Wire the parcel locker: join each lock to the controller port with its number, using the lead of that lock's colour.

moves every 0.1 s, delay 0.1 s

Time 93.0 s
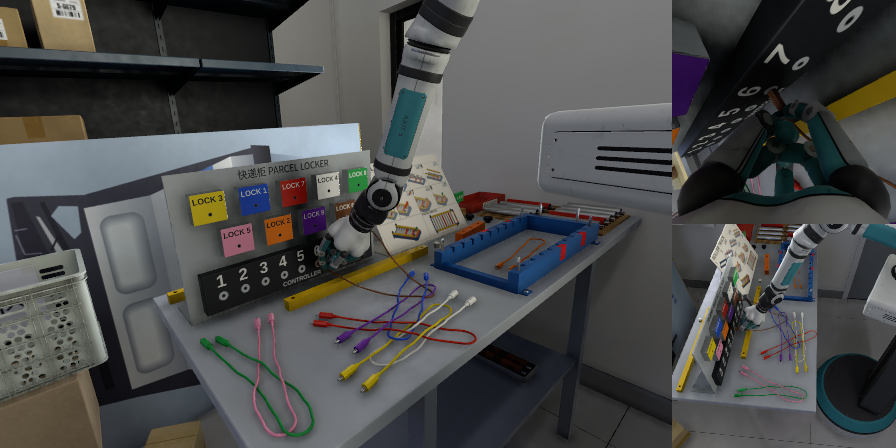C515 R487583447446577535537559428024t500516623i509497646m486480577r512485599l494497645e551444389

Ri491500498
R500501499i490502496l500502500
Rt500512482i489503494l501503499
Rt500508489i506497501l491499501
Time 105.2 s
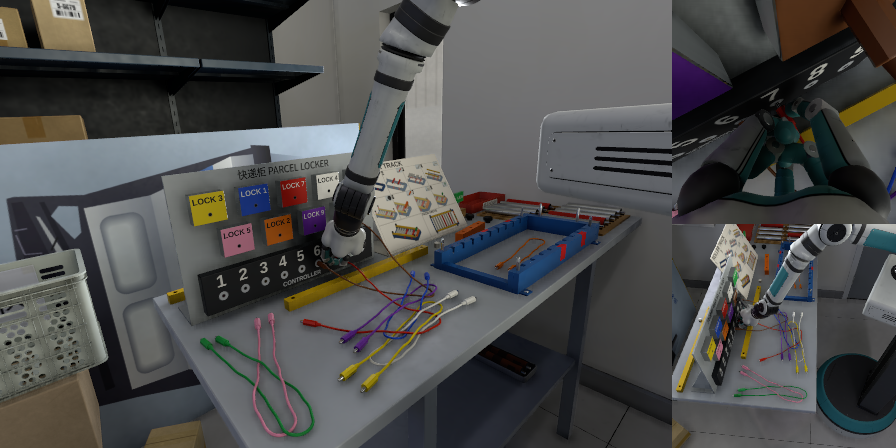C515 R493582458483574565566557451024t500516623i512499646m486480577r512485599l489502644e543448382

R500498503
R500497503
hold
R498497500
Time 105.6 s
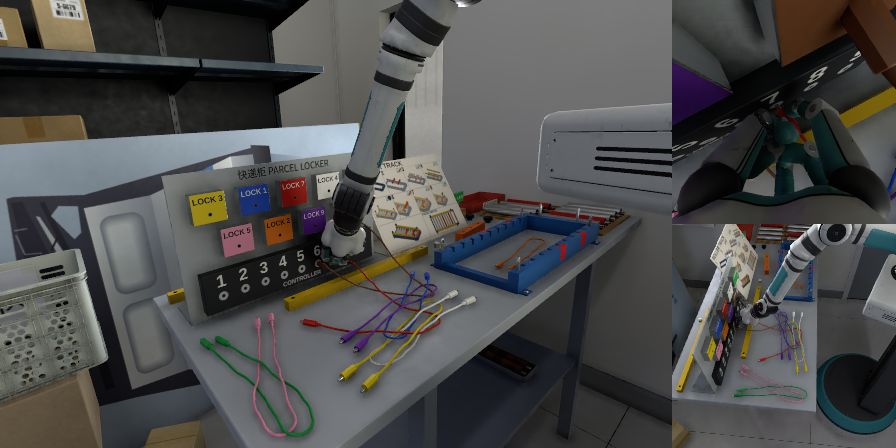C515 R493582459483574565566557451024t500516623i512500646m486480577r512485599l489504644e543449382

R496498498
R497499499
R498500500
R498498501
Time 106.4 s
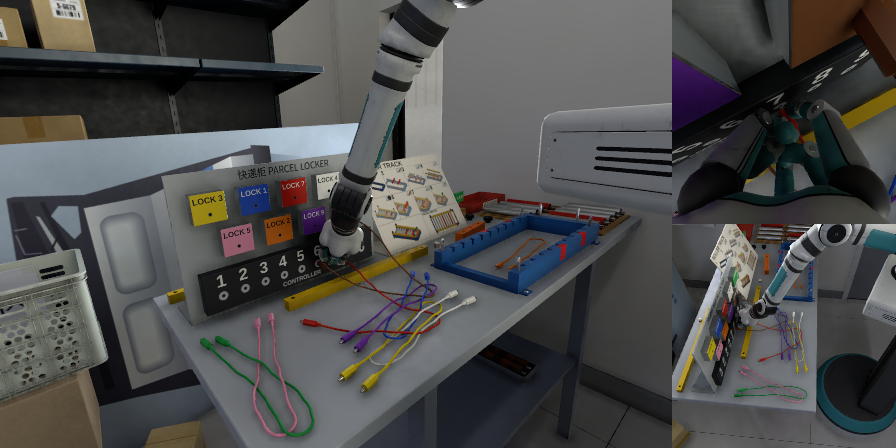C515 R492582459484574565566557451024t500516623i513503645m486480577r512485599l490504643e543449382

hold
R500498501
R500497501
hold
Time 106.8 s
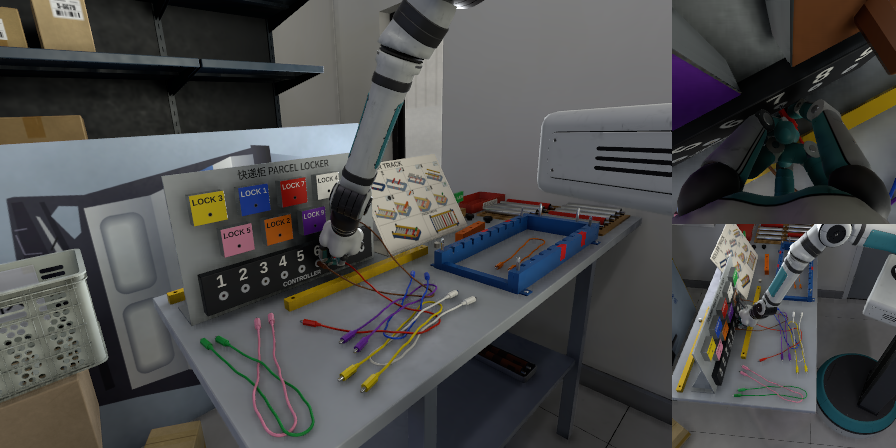C515 R492582459483574565566557451024t500516623i513503645m486480577r512485599l490504643e543449382

hold
R498497502
R498496502
R498496502
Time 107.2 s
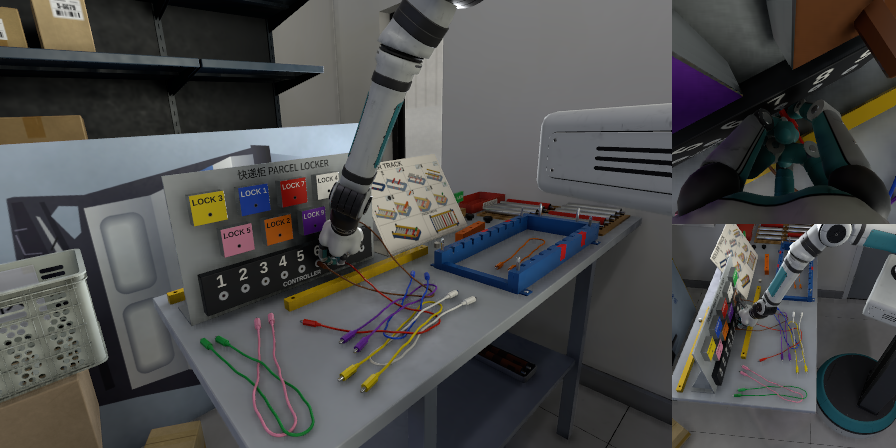C515 R491582459484574565566557451024t500516623i513503645m486480577r512485599l490505643e543449382

hold
R499500502
R499502502
hold
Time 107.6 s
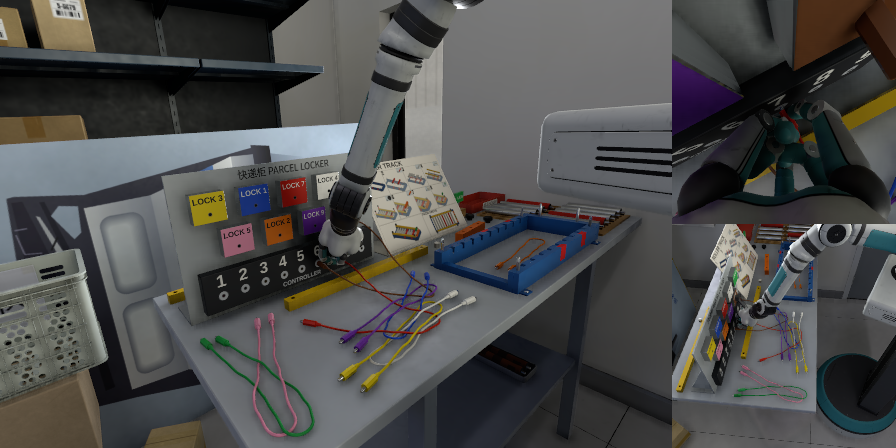C515 R491582459484574565566557451024t500516623i513504645m486480577r512485599l490505643e543449382

R498500501
R498498501
R499497501
hold
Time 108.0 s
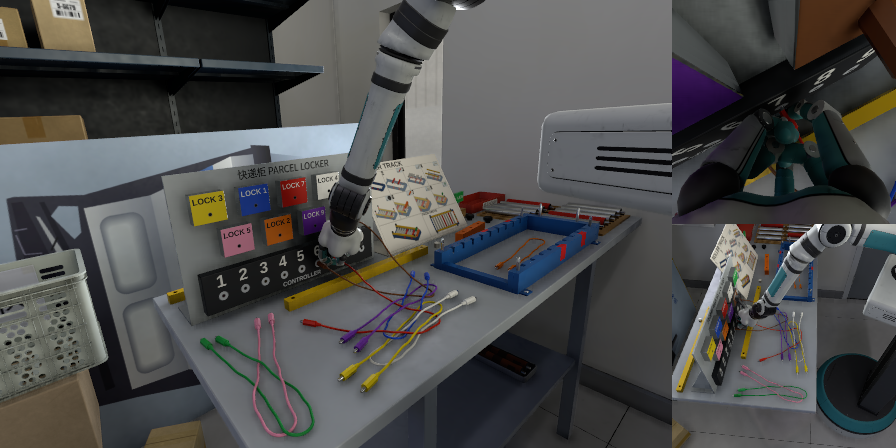C515 R491582459484574565566557451024t500516623i513504645m486480577r512485599l490505643e542450382

hold
Ri502497499l496497500
Ri508497500l492497500
Ri508497500l492497500
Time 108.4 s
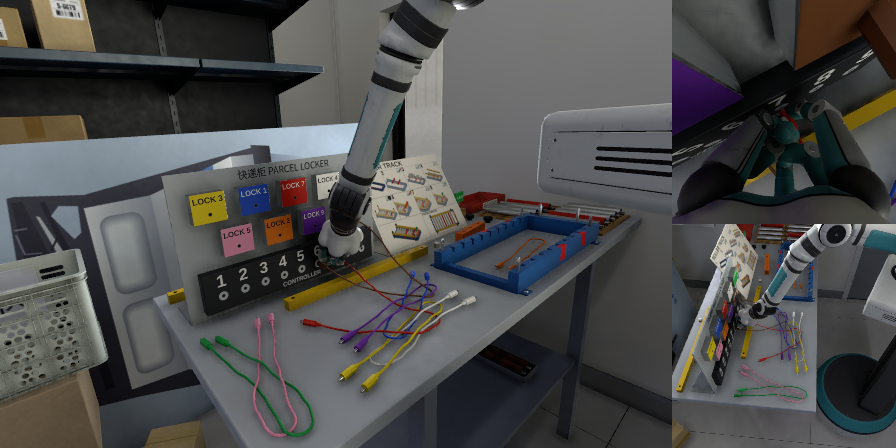C515 R491582459483574565566557451024t500516623i514503645m486480577r512485599l489504643e543450382

Rt500512480i509498500l492498500
Rt500515476i502499500l490498501
Rt500514476i499500500l487498503
Rt500513478l483497506
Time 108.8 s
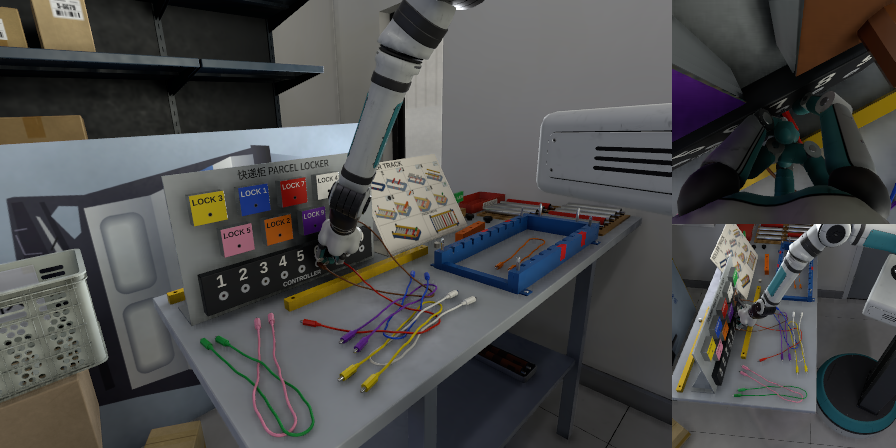C515 R491582460483574565566558451024t500516623i521500644m486480577r512485599l485502641e543450382

Rt500511482i498501500l485498506
Rt500511483l489499505
Rl492500504
Rt500512481l496501504
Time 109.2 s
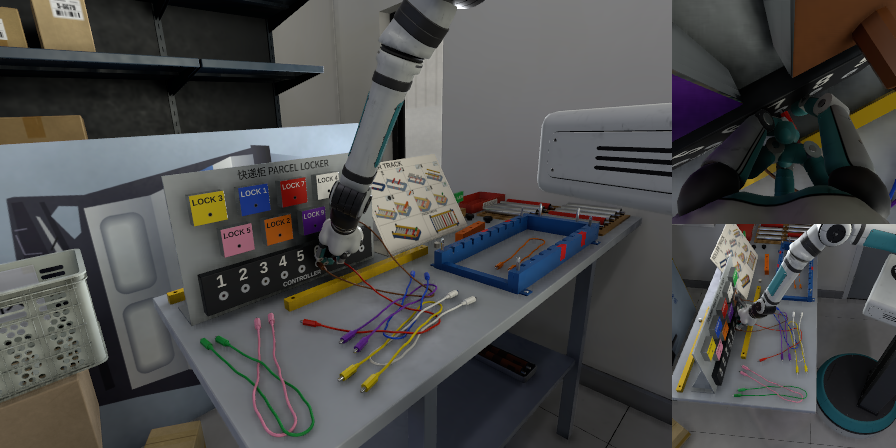C515 R491582460483574565565558451024t500516623i519501645m486480577r512485599l480501643e543449382

Rt500512480l498501503
Rt500512478l498501503
R505502494t500512479
R509503490t500512482l496500501
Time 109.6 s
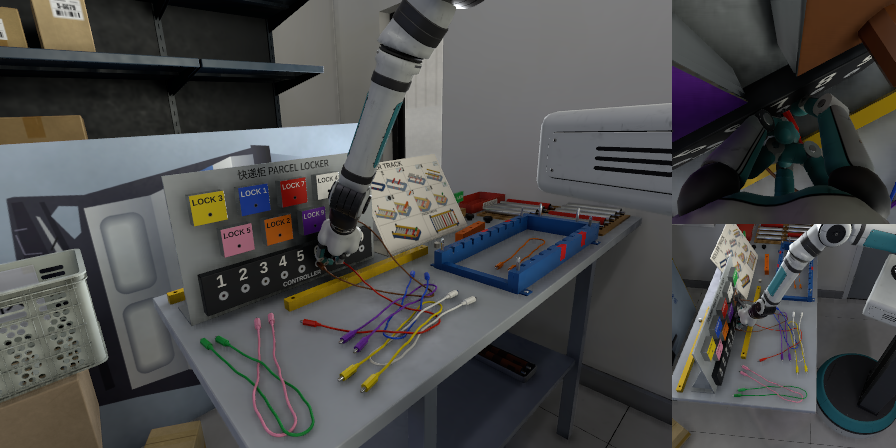C515 R491582459483574565565558451024t500516622i519501645m486480577r512485599l482502645e543449382

R511504488l495500499
R511503488l493500499
R511503488l492499499
R510502489l496499499
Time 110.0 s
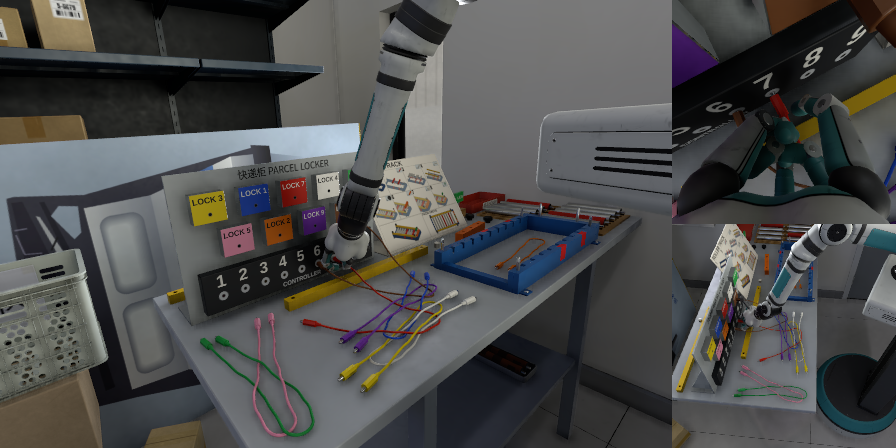C515 R495584455483574565566558451024t500516624i519501645m486480577r512485599l479502644e543448382

R507501493t500512479l501499499
Ri498497502l505498502
Rt500511483i497495502l508497501
Rl507496501
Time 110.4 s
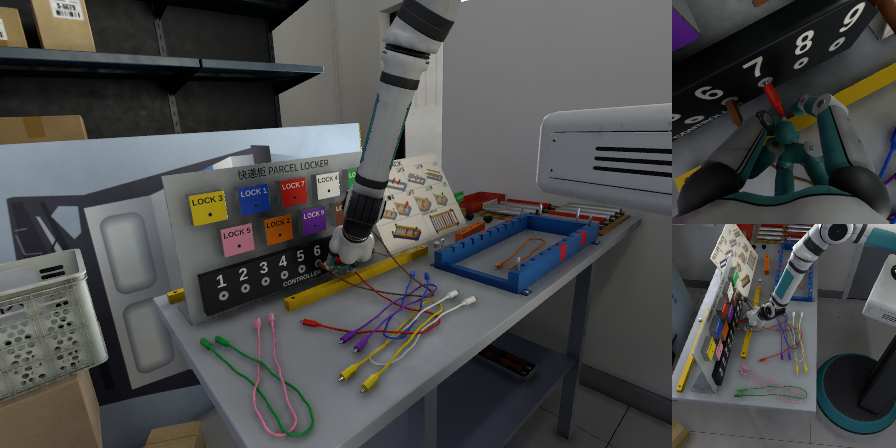C515 R497585453483574565566558451024t500516622i519500646m486480577r512485599l479499645e543447381

Ri495497500l505497501
Rt500512482i491500500l509500500
Rt500512480i491501499l509501499
Rt500512479i492502499l508502499
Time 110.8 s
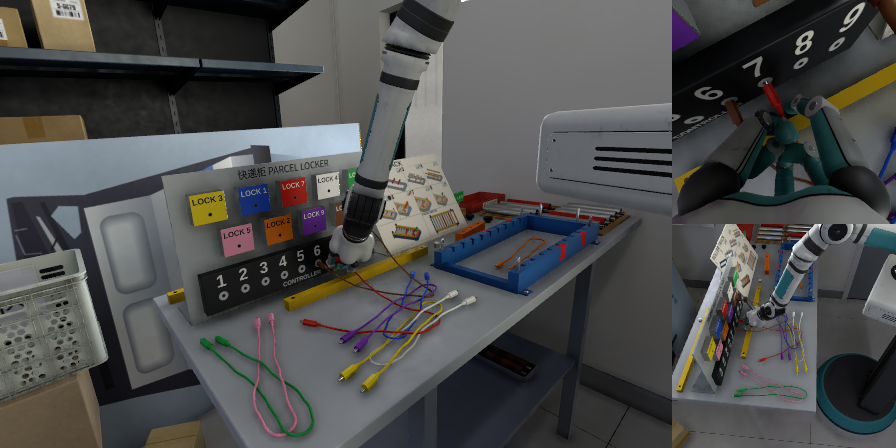C515 R497585453483574565566558451024t500516624i512496647m486480577r512485599l487496646e543447381

Rt500512480l505502500
Rt500511482i494502497l506502499
Ri491503495l508502498
Ri488503493l509502497
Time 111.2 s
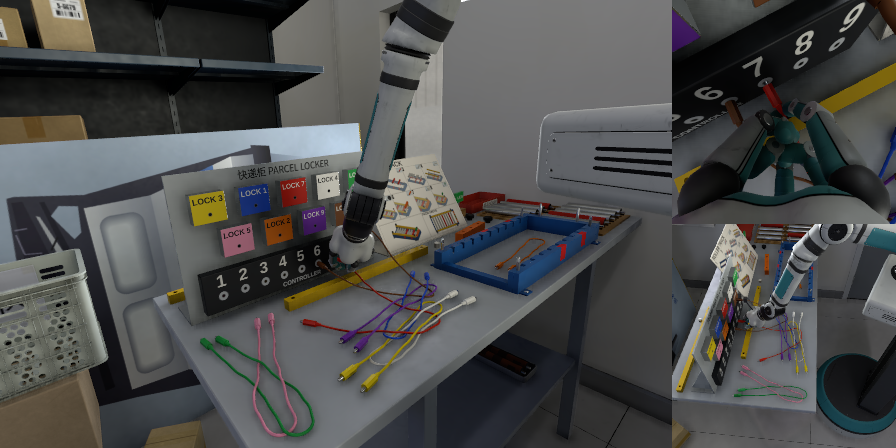C515 R497585453483574565566558451024t500516623i509498647m486480577r512485599l491498647e543447381

Ri485503491l511502496
Rt500512480i482502489l512501494
Rt500512479i482501489l512500492
hold
hold
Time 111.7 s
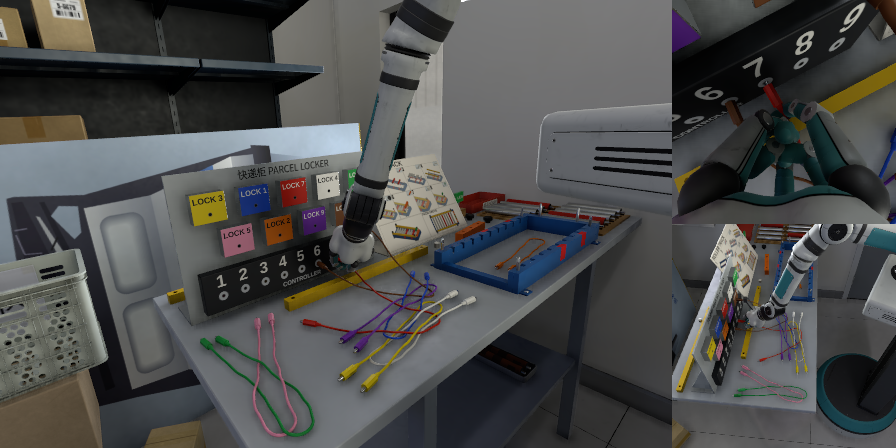C515 R497585453483574565566558451024t500516622i509498647m486480577r512485599l493499647e543447381

R499497501
R497495503
R496494504
R496494505t500512480i497498498l504497498
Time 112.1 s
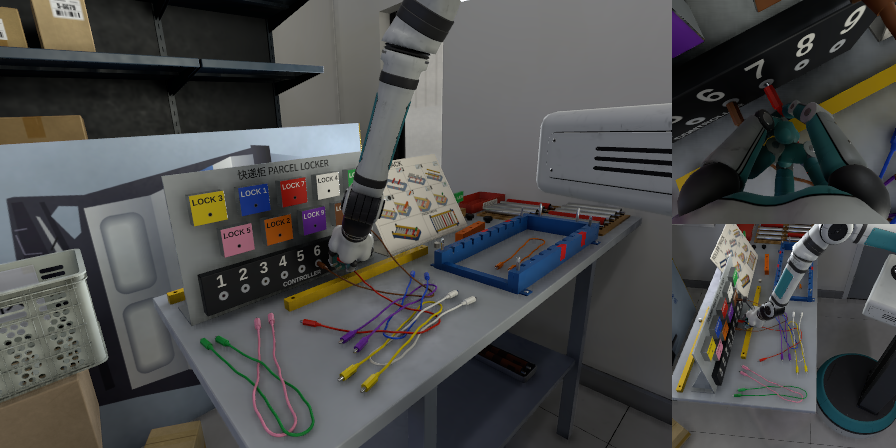C515 R497584453483574565566557451024t500516623i508500646m486480577r512485599l492501646e543447381

R495494506t500512479i495494498l506493498
R494495507i493490498l508489497
R494496507t500512482i491489498l510489496
R494495508501500501500i490489497l511490495
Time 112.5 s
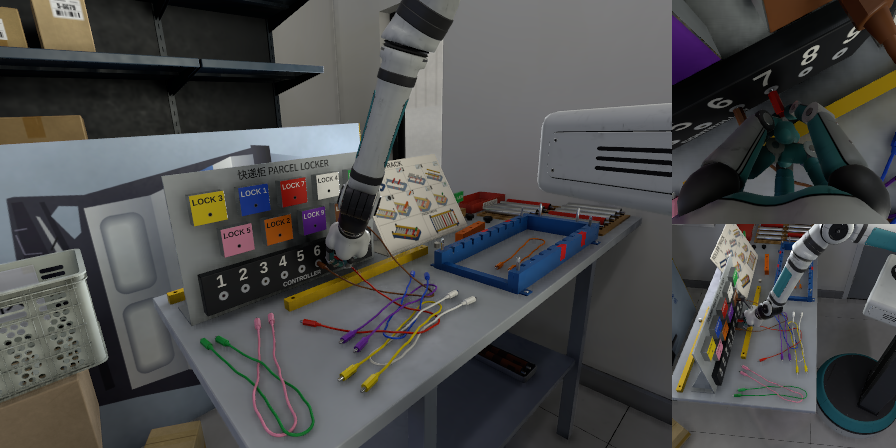C515 R495583454484575564566557451024t500516622i508501645m486480577r512485599l492501646e543447381

R493495510i489490497l512490495
R491495512
R490494513
R490494514t500512480i498495500l503496500
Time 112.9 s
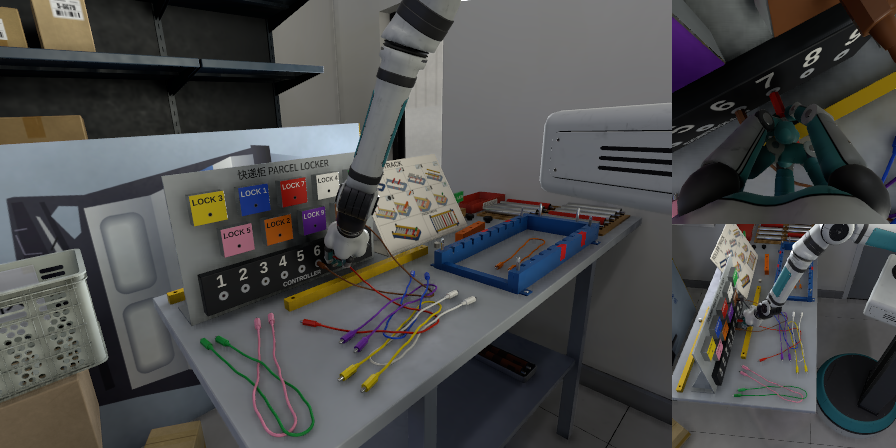C515 R494582455484575564566557450024t500516623i507504645m486480577r512485599l492502645e543448381

R490494514i497488499l505491500
Rt500511483i498486500l506488501
Ri500486502l505487502
Ri501486503l504487502
